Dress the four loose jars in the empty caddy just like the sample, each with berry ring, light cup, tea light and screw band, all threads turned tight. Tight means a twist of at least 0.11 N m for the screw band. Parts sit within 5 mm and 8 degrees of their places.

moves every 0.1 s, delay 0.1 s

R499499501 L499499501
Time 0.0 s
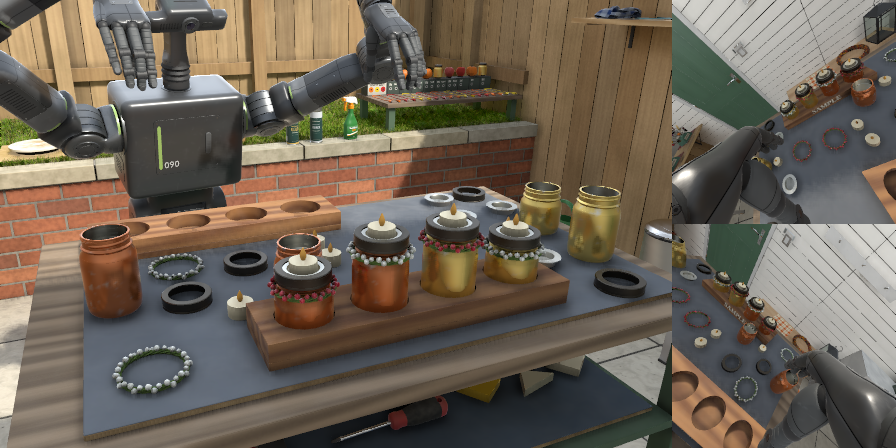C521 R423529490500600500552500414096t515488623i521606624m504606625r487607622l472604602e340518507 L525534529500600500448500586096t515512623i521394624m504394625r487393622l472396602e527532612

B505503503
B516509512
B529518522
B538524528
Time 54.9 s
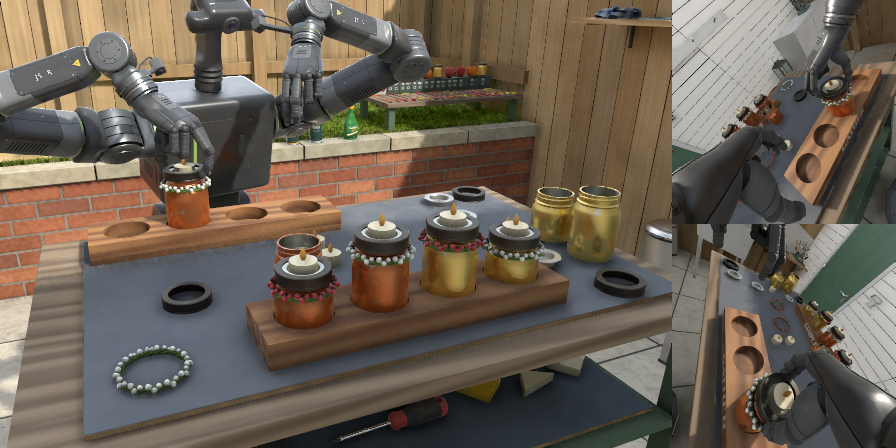C521 R434571503502600499595498468066t515506624i524587625m506588625r490540560l479540554e337548492 L482553539500600499509501600074t515498624i524409625m506408625r490459566l479461560e545531608

R501505501500544501500e522467498
R501505501500551501500e534458497
R501504501500554500500i498484499r499501499l500501498e545455498
R500504501500556500500e551453502
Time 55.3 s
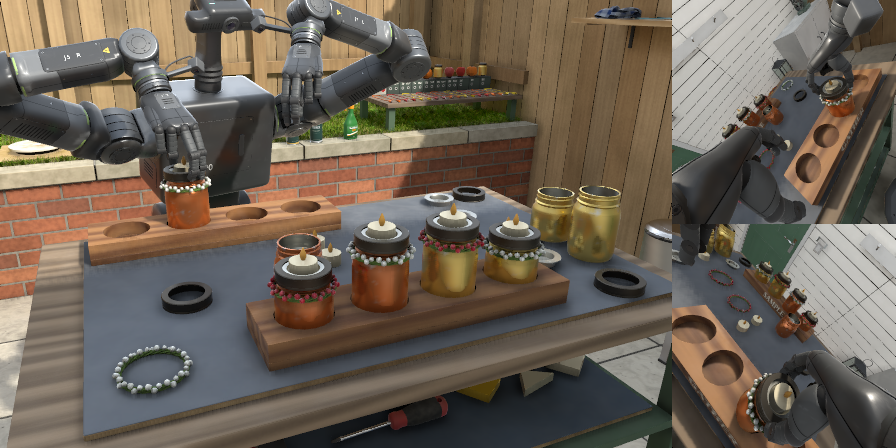C521 R434571503501600499557498418066t514506624i524587625m506588625r490541558l479540552e345536491 L482553539500600499509501600074t515498624i524409625m506408625r490459566l479461560e545530608

R500504501500556500500e554456506
R500504501500555501500t504534495r500501499e553461510
R500504501500556501500e551468511
R500504501500556501500e545472515
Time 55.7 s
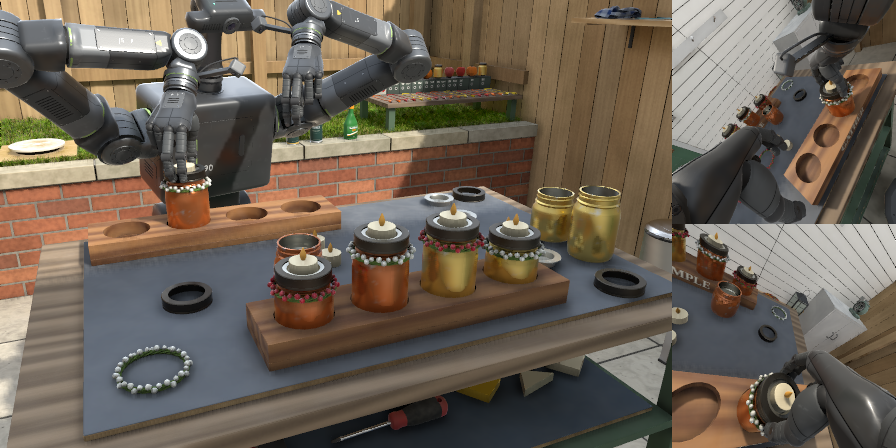C521 R434571502500600498483498401066t514506624i524587625m506588625r490542557l478541551e365518493 L482553539500600499509501600074t515498624i524409625m506408625r490459566l479461560e545531608

R499505500500556501500e538473520
R499504500501556500500e532479518
R499504500501554500500e526481520
R499505501500550500500e523478526
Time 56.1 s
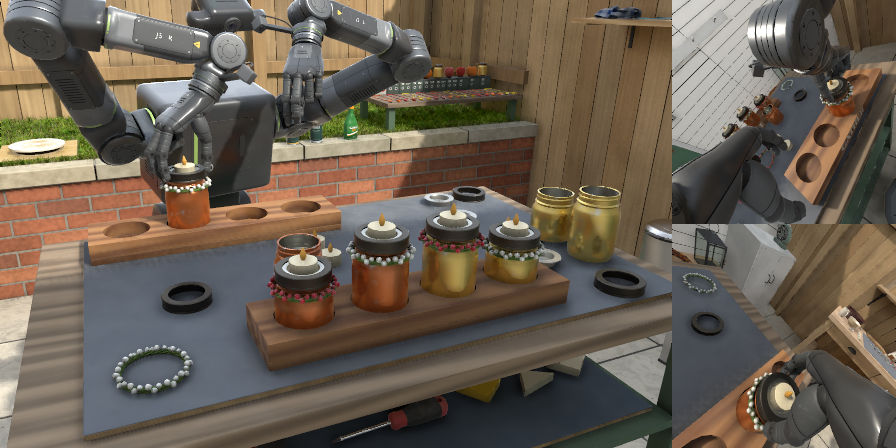C521 R434571502499600499418499443066t515506624i524587625m506588625r490542556l478541551e380508501 L482553539500600499509501600074t515498624i524409625m506408625r490459566l479461560e545531608

R499504501500540500500e520474535
R499504500500529500500e516477534
R499504500500517500500e512487523
Re506496509
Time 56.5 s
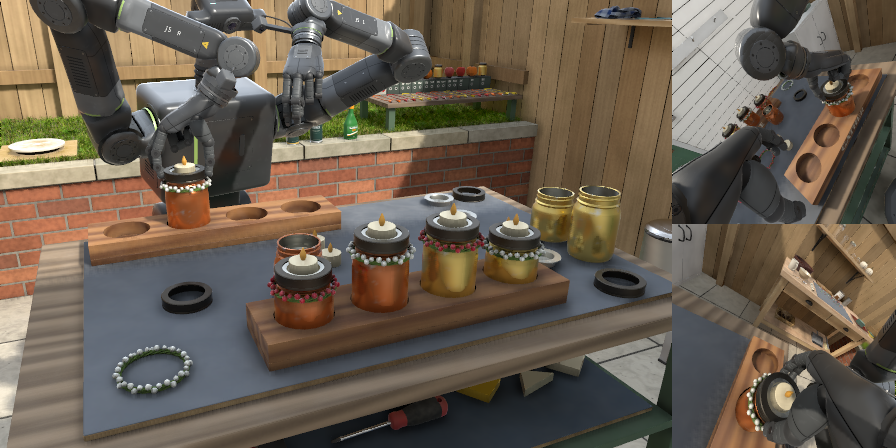C521 R434571502498600499401498490066t516506624i524587625m506588625r490542556l478541551e388498513 L482553539500600499509501600074t515498624i524409625m506408625r490459566l479461560e545530608

hold
hold
R499501501t501517499i499491500m500491499
R499498502t500501500i501500500m500499500
Rt500499500i500501500m500501500
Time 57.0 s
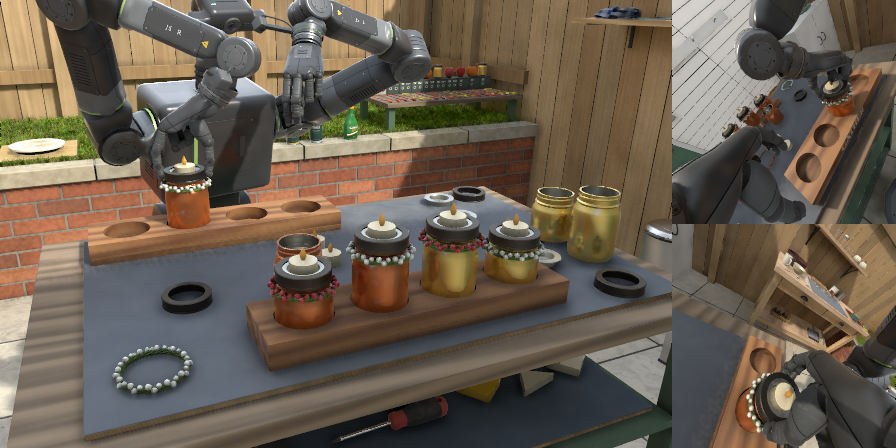C521 R434571502498600499400498493067t516506624i524587625m506588625r490542556l478541551e389497516 L482553539500600499509501600074t515498624i524409625m506408625r490459566l479461560e545531608

R499499502500499500500t500499500i500502500m500502500
R499499502500494500500t500499500i499502500m500502500e497502495
R499499502500486500500t500498500i500503500m500503500e493505489
R499499501500473500500t499492500i500508500m500508500r500499504l500500502
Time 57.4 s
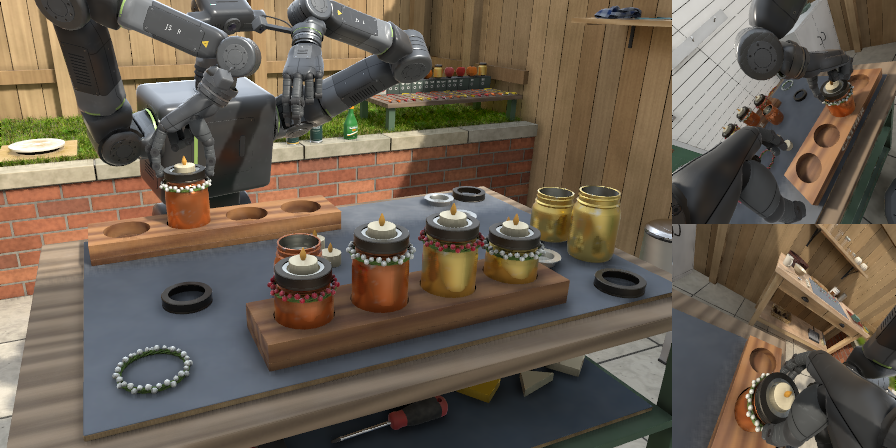C521 R434571503498600499401498490072t516503624i524590625m506590625r490542556l478541551e389497516 L482553539500600499509501600074t515498624i524409625m506408625r490459566l479461560e545531608

R499499500500462500500i500506500m500506500l500499503
R499499500500453500500t499496500r500497504l501498506e476512483
R499499501500447500500r500499505l500499504
R499500500500445500500t500501500l500500503e465524472
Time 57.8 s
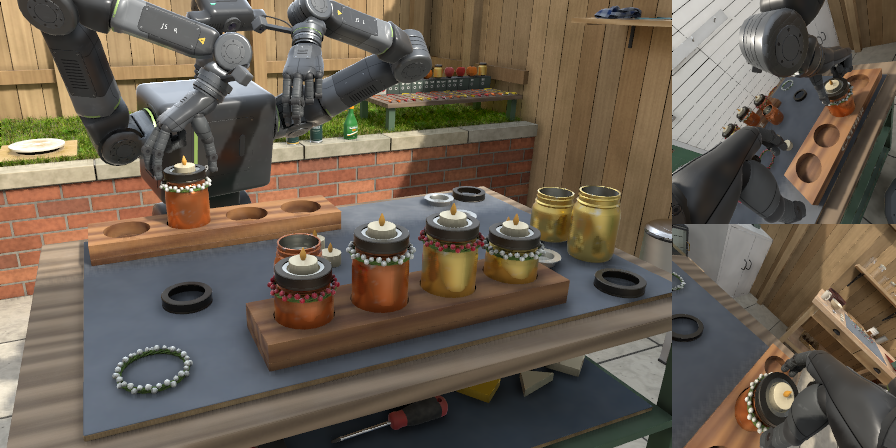C521 R434571503498600499417498444086t515496624i524597625m506597625r490540560l478540554e382500511 L482553539500600499509501600074t515498624i524409625m506408625r490459566l479461560e545531608

R499499500500446500500r500501503l500500502e462529472
R499500500500445500500r500500502e459538469
R499500501500446500500r500500502l500500502e456544472
R500499501500445500500e454552474
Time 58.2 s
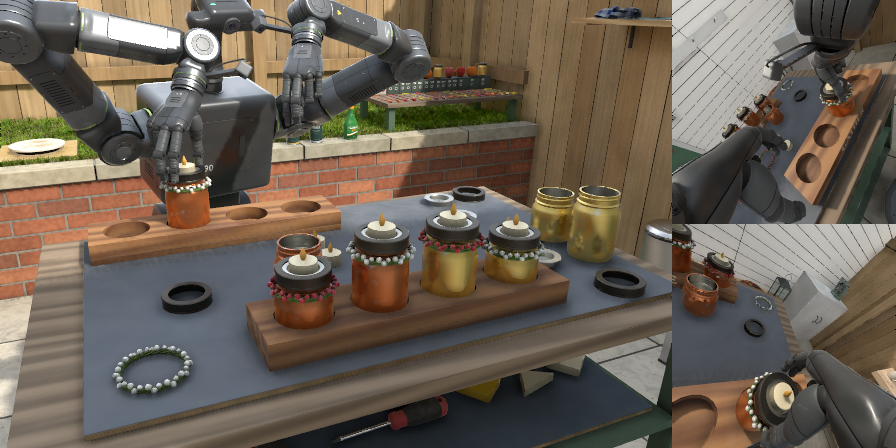C521 R434571503500600499482498402085t515497624i524597625m506597625r490540565l478540558e366511499 L482553539500600499509501600074t515498624i524409625m506408625r490459566l479461560e545531608

R499499501500445500500l501500501
R499499500500445500500l501499501
R499499501500446500500
R499500501500450500500
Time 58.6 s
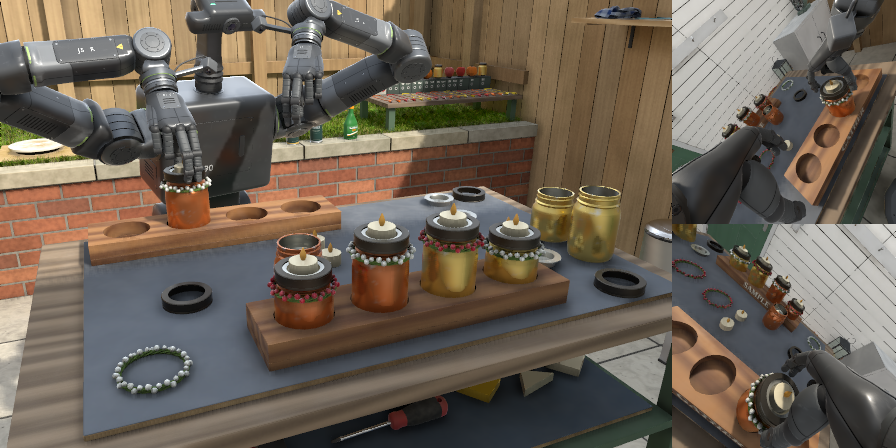C521 R434571503501600499557499418085t515497624i524597625m506597625r490540566l479539559e347533492 L482553539500600499509501600074t515498624i524409625m506408625r490459566l479461560e545531608

R500499501499455500500
R501499501499466500500
R501499501500478500500
R500499501500489500500
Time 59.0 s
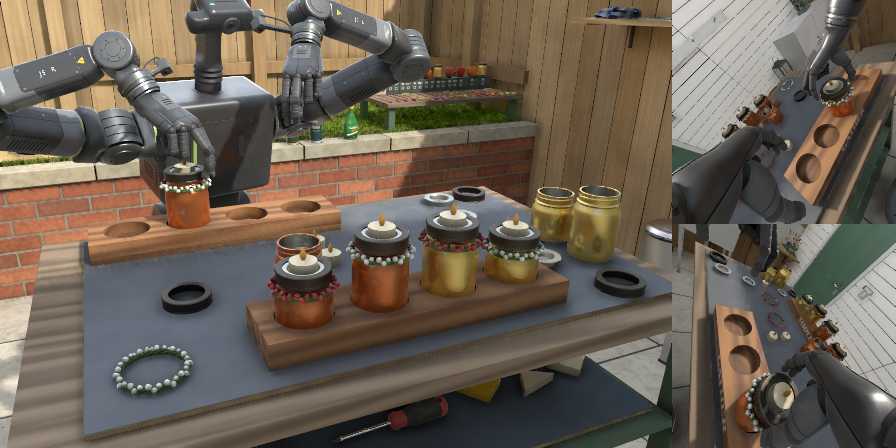C521 R434571502501600499594498467085t515497624i524597625m506597625r490540566l479539560e338547492 L482553539500600499509501600074t515498624i524409625m506408625r490459566l479461560e545531608

hold
hold
hold
Rt500503500i500497500m500497500
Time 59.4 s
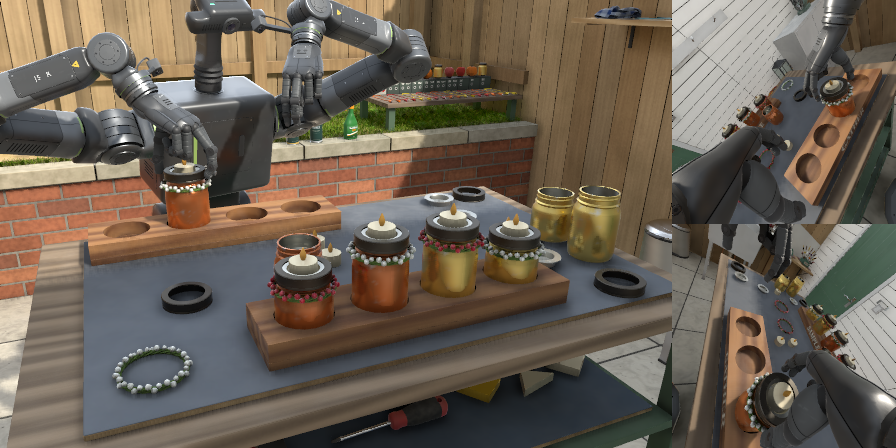C521 R434571502502600499597498476085t515497624i524597625m506597625r490540566l479539560e337548492 L482553539500600499509501600074t515498624i524409625m506408625r490459566l479461560e545531608

Rt500506500i500495500m500494500
Ri500495500
R500499502t500505500i500495500m500495500
Rt500505500i500495500m500495500
Rt500501500i500495500m500495500
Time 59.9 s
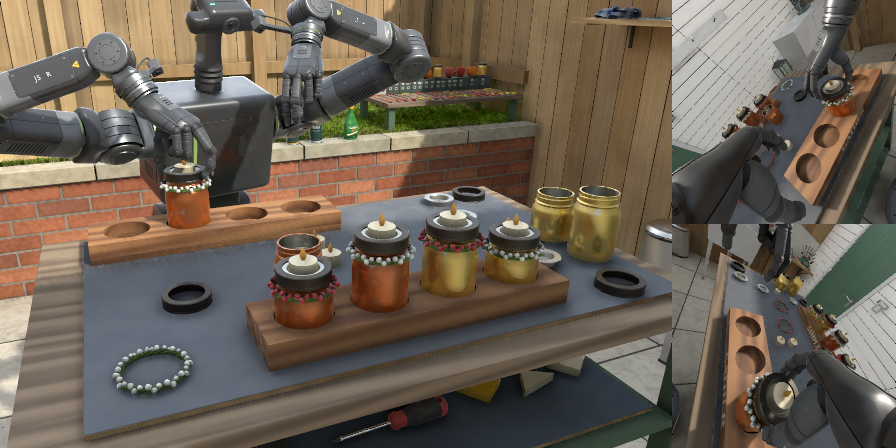C521 R434571502501600499597498476073t515502624i524591625m506591625r490540566l479539560e337548492 L482553539500600499509501600074t515498624i524409625m506408625r490459566l479461560e545531608

Ri500499500m500499500
Rt500513500i499495500m500495500r500501499l500500499
Rt501526499i499489500m500490499r500500497l500500497
Rt502535496i499484500m500484498l501500497
R500499501r500500497
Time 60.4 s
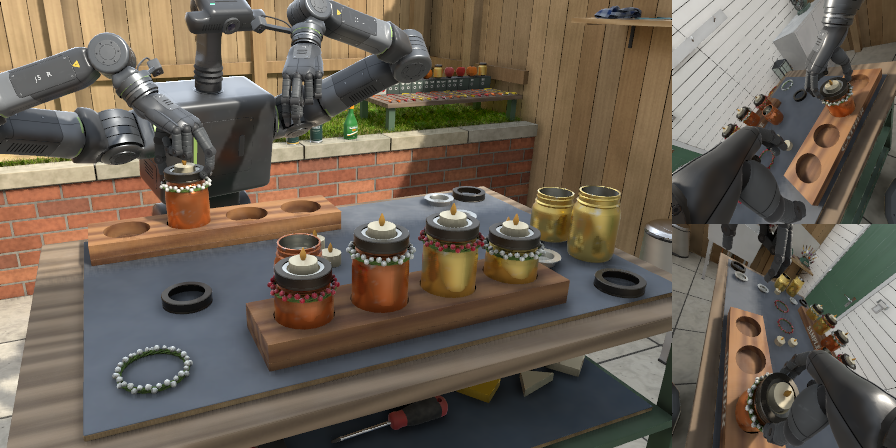C521 R434571503501600499597498476068t515505624i524588625m506588625r490540564l479539558e337548492 L482553539500600499509501600074t515498624i524409625m506408625r490459566l479461560e545531608

R500501501t502534495i499482499m500483497r500500497l501501497
R500503501500501500500r500500497
R500504501500506500500r500500497l500500498
R500505501501514500500i498483499r500500497l500500498
R500505501501526500500e506486501
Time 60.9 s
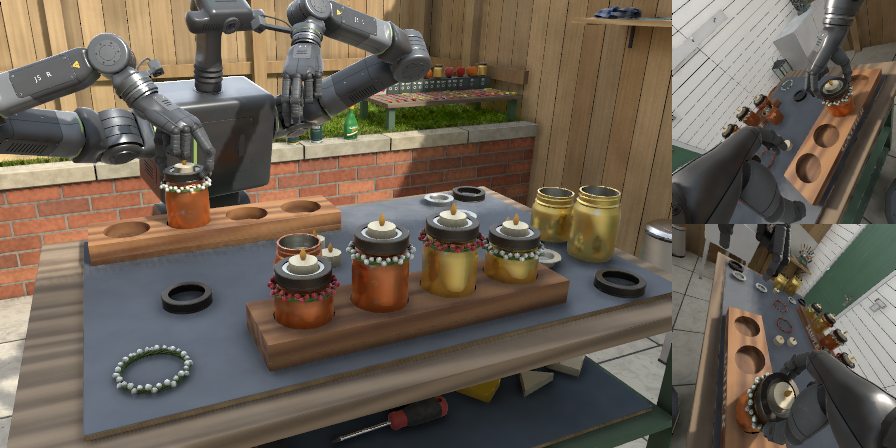C521 R434571503502600499596498473067t514506625i525587626m507588625r490540560l479540555e337548492 L482553539500600499509501600074t515498624i524409625m506408625r490459566l479461560e545531608

R500505501500539501500
R500505501500548501500t504534495r500501498l500501498
R500505501500554501500e540455497
R500505501500556501500e549450501
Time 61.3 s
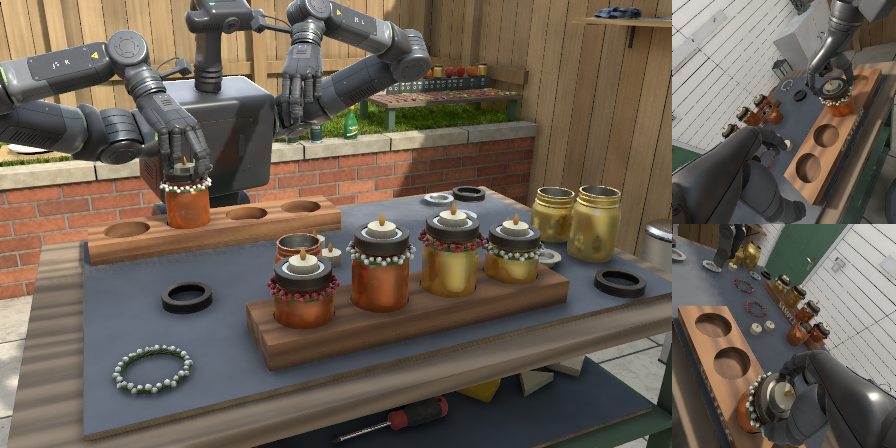C521 R434571503502600499572498431066t514506624i524587625m507588625r490540558l479540553e343539491 L482553539500600499509501600074t515498624i524409625m506408625r490459566l479461560e545531608

R500505501500556501500r499501499l500501499e554452505
R500505501500556501500e555457508
R500505500501555501500e552466510
R499505500501556501500r500502500e548474510
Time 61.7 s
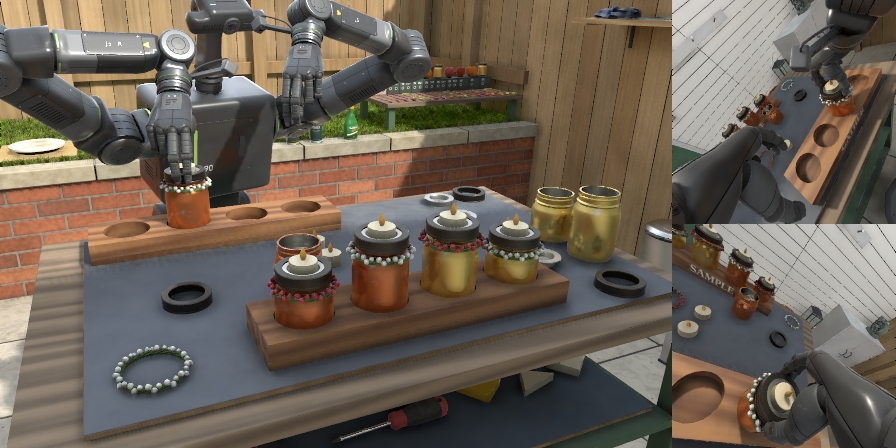C521 R434571502501600498502498400066t515506624i524587625m506588625r490541556l478541551e363520493 L482553539500600499509501600074t515498624i524409625m506408625r490459566l479461560e545531608

R499505501501556501500e542475515
R499505501500556501500e536476519
R499505501500555500500e529482517
R499504501501551500500e523484518
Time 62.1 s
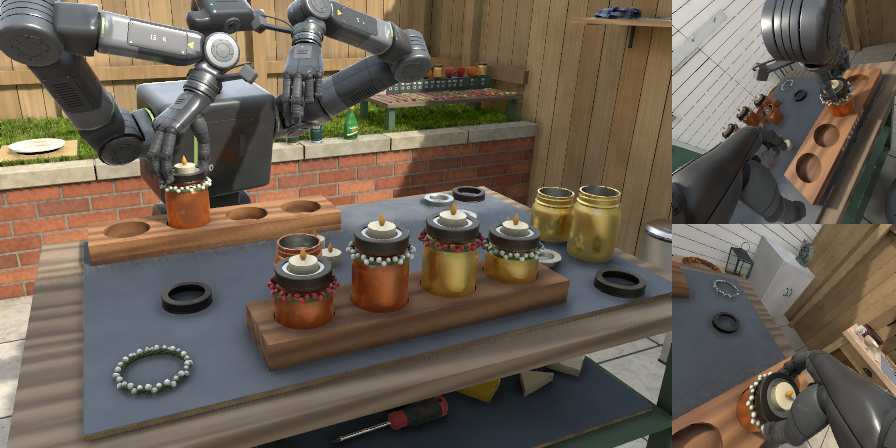C521 R434572502499600498431498428067t515506625i524587625m506588625r490543556l478541551e379509500 L482553539500600499509501600074t515498624i524409625m506408625r490459566l479461560e545531608

R499505501501545500500e521474532
R499504500501535500500e518472538
R499504501500524499500e514480531
R500504501500513499500t507533495r500500499e509491517
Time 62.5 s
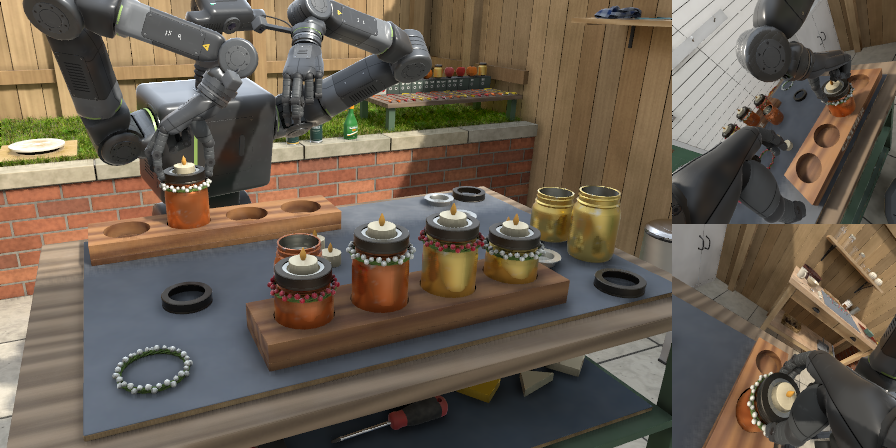C521 R434572502498600499402497482066t512506624i525587625m507589624r490543556l478541551e388499512 L482553539500600499509501600074t515498624i524409625m506408625r490459566l479461560e545530608

hold
hold
R500504501501501499500t508533495i497483499m498482498
Rt507526497i497486499m498485498
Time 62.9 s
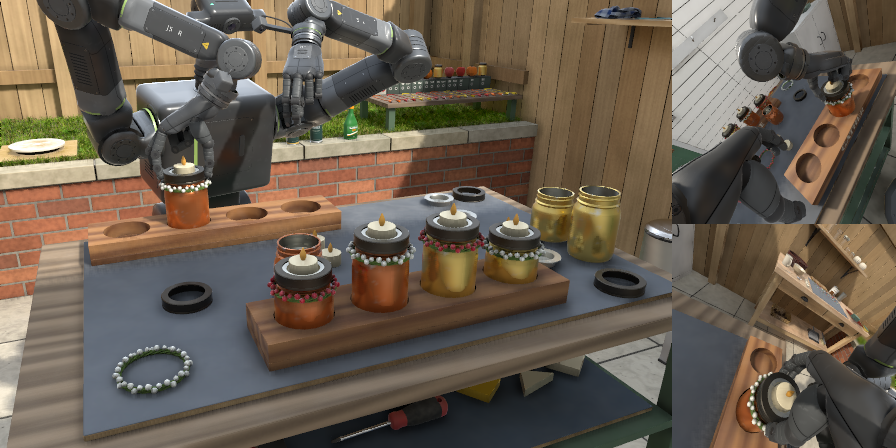C521 R434572502498600499400498492066t513507624i525587625m507589624r490543556l478541551e390497516 L482553539500600499509501600074t515498624i524409625m506408625r490459566l479461560e545531608

R500501501t502510500i499495500m500494500
R500498501t498500500i501500500m501500500
Rt498499500i501501500m501501500
Rt499499500i500502500m500502500
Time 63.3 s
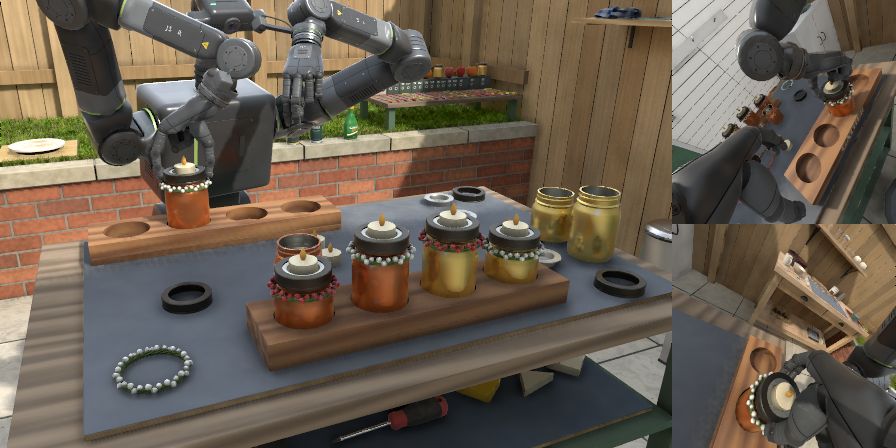C521 R434571502498600500400498493069t514505624i525588625m507589625r490543556l478541551e390497516 L482553539500600499509501600074t515498624i524409625m506408625r490459566l479461560e545531608

Rt500499500i500502500m500502500
R499498502t500495500i500505500m500505500r500500501l500500501
R499496501500497500500t501493500i499507500m500507500r500498504l500499503
R499492501500493500500i499505500m499505500r500499504l501497504e495502496
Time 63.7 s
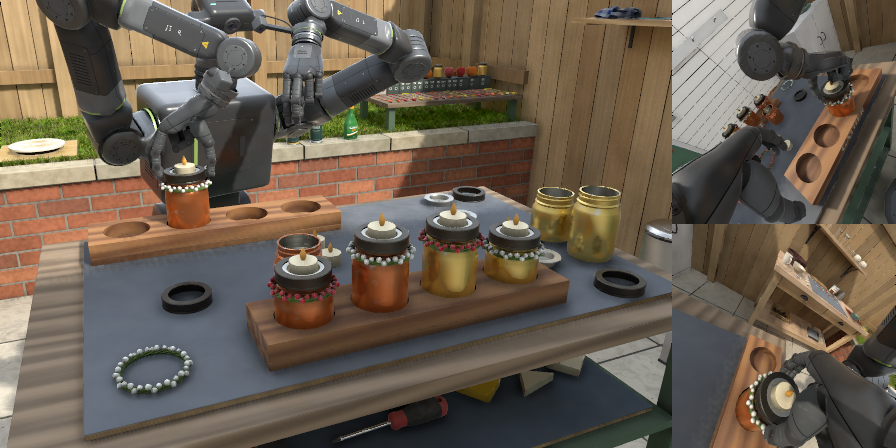C521 R434571502499600500400499493075t513502624i525592625m507593625r490543556l478541551e389497516 L482553539500600499509501600074t515498624i524409625m506408625r490459566l479461560e545531608

R499487500500487500500t502498500i499502500m499501500r500498506l501498505e490504491
R499483500500483500500e489503494
R499481500500481500500r500500504
R499481501500481500500m500500501r500500502l500500502
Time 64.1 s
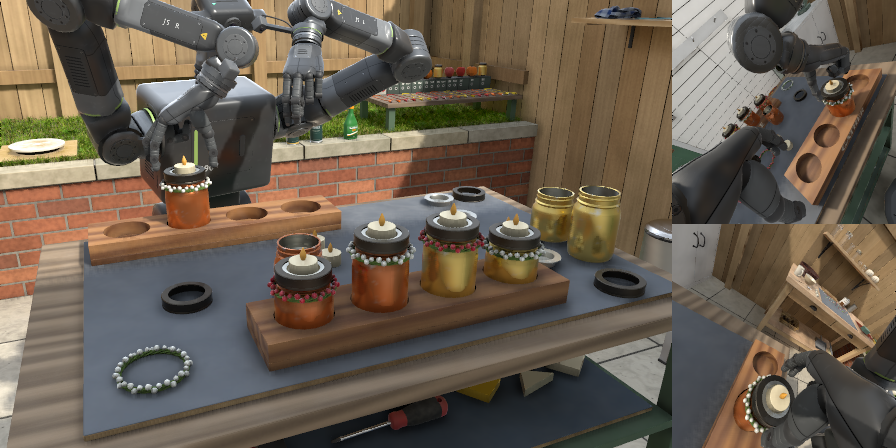C521 R434567502499600500403499477085t515497624i524597625m506597625r490540562l479539556e386497514 L482553539500600499509501600074t515498624i524409625m506408625r490459566l479461560e545530608

R500484500500481500500r500500502
R502489498500481500500r500500502l500500502
R502492497500480500500r500500502
R502494498500480500500
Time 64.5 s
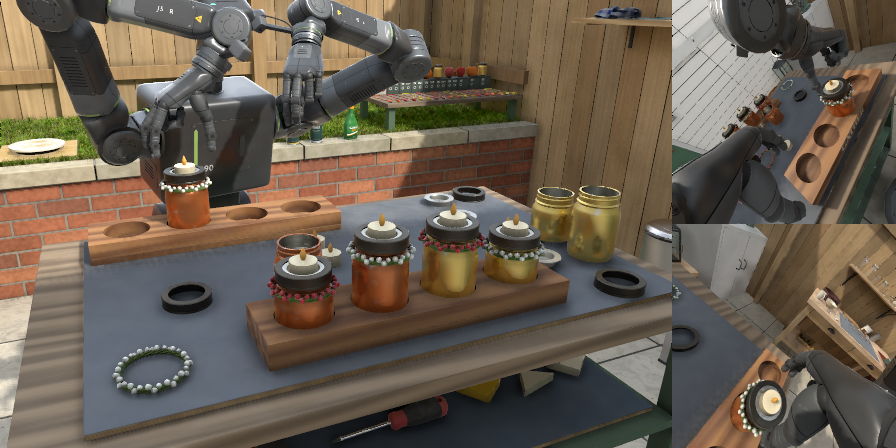C521 R434560502499600499413499452084t515497624i524597625m506597626r490540565l478539558e381497514 L482553539500600499509501600074t515498624i524409625m506408625r490459566l479461560e545531608

R502494499500480500500
R502494499499480500500
R501494498499480500500
R501495498500480500500
